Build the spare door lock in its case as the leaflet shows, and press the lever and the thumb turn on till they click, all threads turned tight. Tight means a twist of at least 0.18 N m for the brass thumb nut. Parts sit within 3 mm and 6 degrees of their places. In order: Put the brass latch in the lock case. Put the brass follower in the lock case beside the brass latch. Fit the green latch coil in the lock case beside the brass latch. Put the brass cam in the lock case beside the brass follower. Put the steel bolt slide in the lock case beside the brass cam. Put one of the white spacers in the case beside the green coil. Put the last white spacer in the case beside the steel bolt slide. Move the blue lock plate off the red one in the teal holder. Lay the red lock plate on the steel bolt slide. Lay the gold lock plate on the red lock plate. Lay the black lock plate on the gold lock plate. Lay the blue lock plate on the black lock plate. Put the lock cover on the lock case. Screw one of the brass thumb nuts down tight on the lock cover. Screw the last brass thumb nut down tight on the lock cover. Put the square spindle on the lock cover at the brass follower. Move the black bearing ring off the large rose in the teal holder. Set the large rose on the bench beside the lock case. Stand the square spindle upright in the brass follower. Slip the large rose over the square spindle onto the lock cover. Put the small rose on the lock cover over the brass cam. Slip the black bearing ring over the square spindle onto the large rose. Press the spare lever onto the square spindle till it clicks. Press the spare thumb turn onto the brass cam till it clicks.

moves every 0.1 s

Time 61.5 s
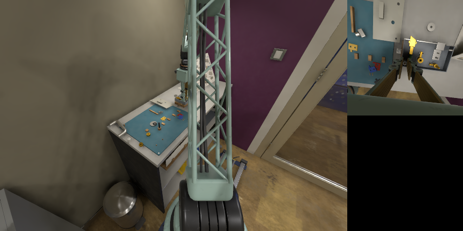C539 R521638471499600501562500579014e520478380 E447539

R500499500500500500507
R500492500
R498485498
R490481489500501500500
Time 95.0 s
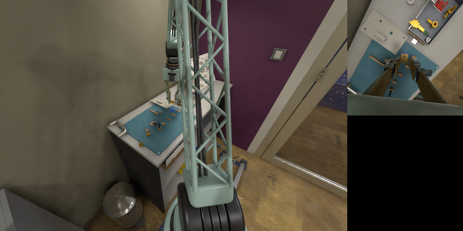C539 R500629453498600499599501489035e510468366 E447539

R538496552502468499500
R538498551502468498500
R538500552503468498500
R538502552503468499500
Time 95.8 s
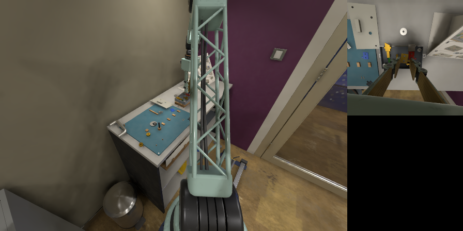C539 R532630495499600497569503572035e526490393 E447539

R512515518503490499500
R505515508502495499500
R501510501502498499500
R500506500
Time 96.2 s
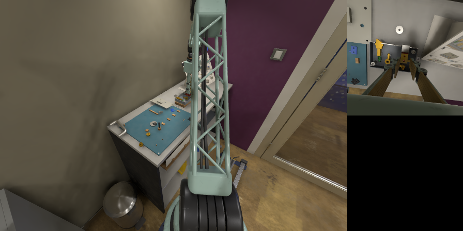C539 R535636500500600499561501579035e528495397 E447539

R500502500
hold
hold
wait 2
R500501500
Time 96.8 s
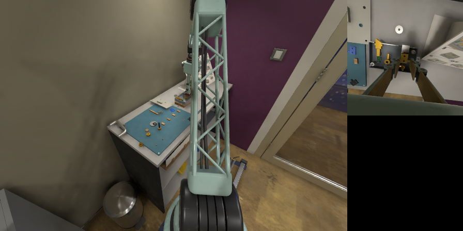C539 R535636500500600500562500579035e528495397 E447539

R500503499
R501505499501500500500
R501505500
R500505500
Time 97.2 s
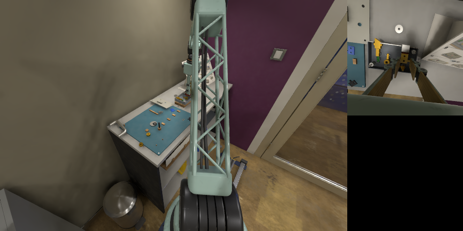C539 R535638500500600501562499579035e528495397 E447539

R500506500
R500506500
R500505500
R500505500
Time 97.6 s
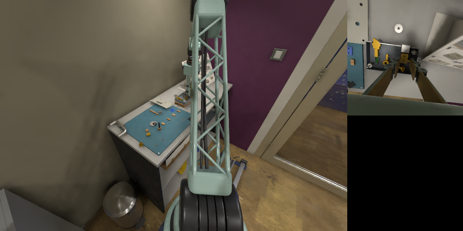C539 R535641500500600501562500579035e528496398 E447539

R500504500
hold
hold
R500500500500500500511
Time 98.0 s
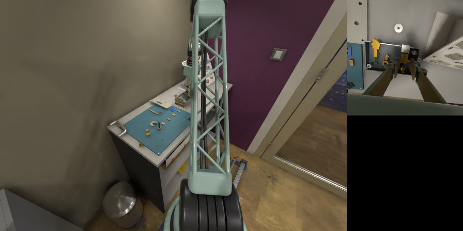C539 R535641500500600501562500579035e528496398 E447539

R500499500
R500491500
R500481499500501500500
R499475493500504500500
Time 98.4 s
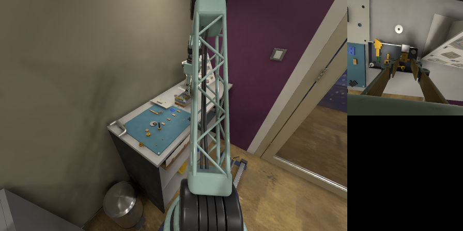C539 R535636499500600501563499578046e528494397 E447539

R499476483500508500500
R497478465500514500500
R496481449499519500500
R495488438499522500500
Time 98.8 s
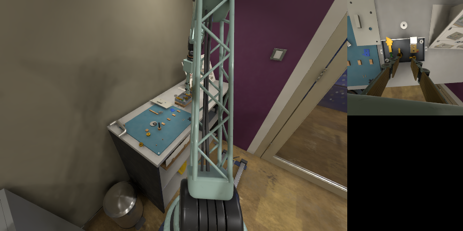C539 R534627483500600502579499561046e527482384 E447539

R495494434498524500500
R494499433498525501500
R494504433497525501500
R495511434497524501500
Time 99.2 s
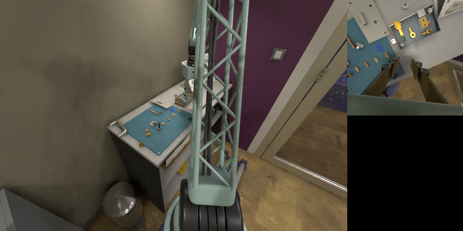C539 R531628454500600503596499528046e525467365 E447539

R495517438497523500500
R496523449497520500500
R496526463497516501500
R498525480497510501500
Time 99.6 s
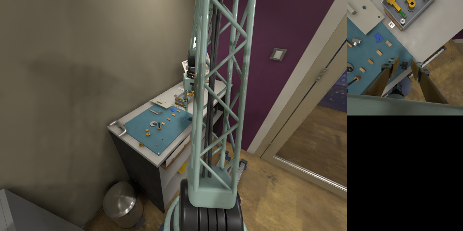C539 R529638434500600502600500500046e524462357 E447539

R499520492497504500500
R500513499497501500500
R500507500
hold
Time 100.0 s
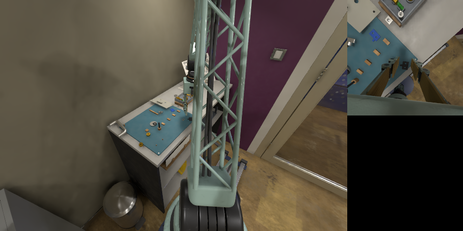C539 R529642433500600500600500498046e525465361 E447539

hold
hold
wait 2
R500502494500500500496
R499504488
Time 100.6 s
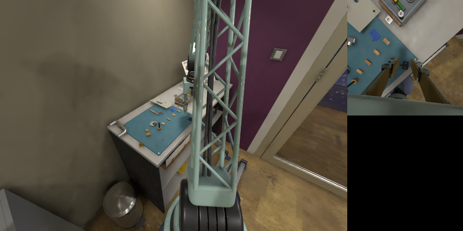C539 R529643432500600500600500498046e525464361 E447539

R499505486
R499506488
R500509492
R500510496
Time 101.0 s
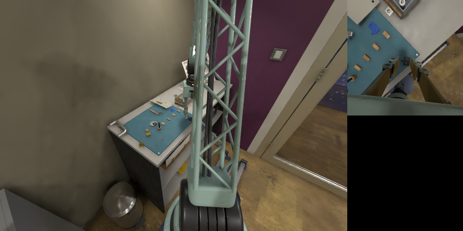C539 R529646427500600500600500498042e525464360 E447539

R500509499
R500506500
R500504500
R500502500
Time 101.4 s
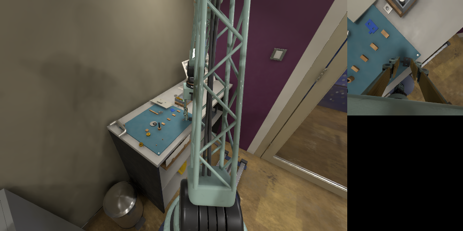C539 R529649427500600500600500498042e525465362 E447539

R500501500
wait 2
R500501500500499500490
hold
R500501500500500500500
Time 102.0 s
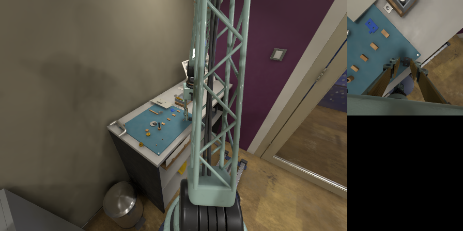C539 R529649427500600500600500499035e525465362 E447539

hold
R500501500500500500494
hold
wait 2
R500492501500502500500
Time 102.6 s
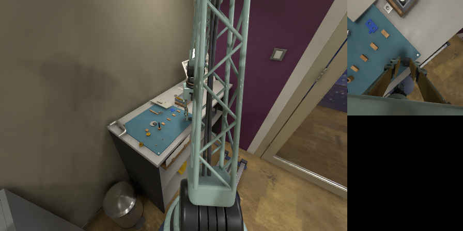C539 R529649427500600500600500499035e525465363 E447539

R500481503500506500500
R500473513500516500500
R501471526500527500500
R502476536499533500500
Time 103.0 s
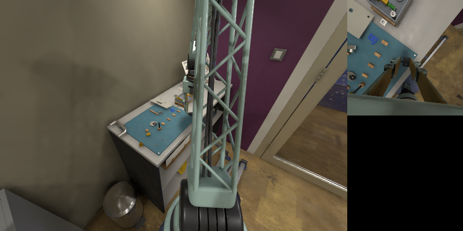C539 R529640431500600500598500481035e524463358 E447539

R502481543500536500500
R502487546501536500500
R502489545501536500500
R502492545502537500500
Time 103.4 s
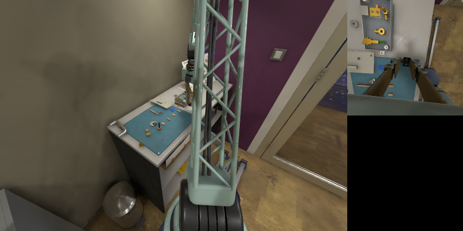C539 R530632449500600498575499433035e525467366 E447539

R502494544502537500500
R502496544502537500500
R502497545502537500500
R502498546502536499500
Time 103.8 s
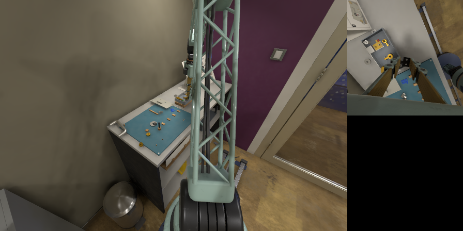C539 R531629468500600499527499404035e526475376 E447539

R502500546502536499500
R502502547502536500500
R502504547502536500500
R502508544502533500500
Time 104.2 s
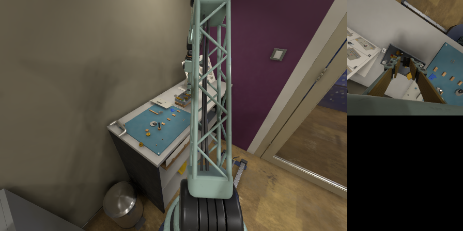C539 R532629491500600498465498406035e526487390 E447539

R501512538502528499500
R501514525503519499500
R500514511503510500500
R500510502
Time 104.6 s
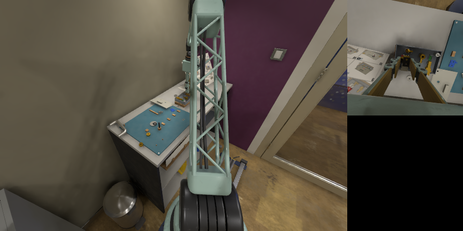C539 R533634502500600498440499420035e527496398 E447539

R500506500
hold
R500501500
hold
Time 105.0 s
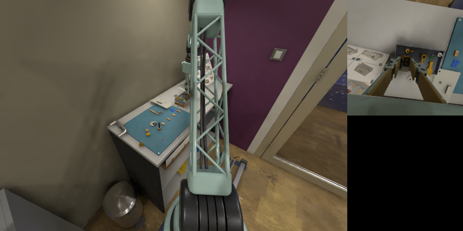C539 R533636502500600500438500421035e527495398 E447539

hold
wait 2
R500502499
R501504499
R501505500
